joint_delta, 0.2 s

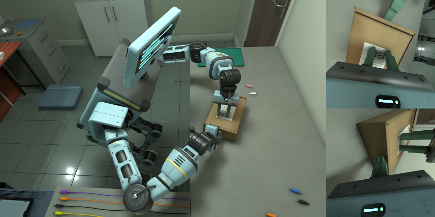R joints 115 60 -75 118 -89 43 -109, 558 -144 67, 41 70 -58, 7 61 79, 0. L joints 136 7 -84 70 -77 88 -32, 571 -50 93, -2 -25 -97, -99 12 -1, 30. Torso joints 246. Base. Camera 478 -726 927, -19 62 -76, 98 19 -9

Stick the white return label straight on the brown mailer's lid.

R500496499498497499503500 L496497500499502497498499 B500500500
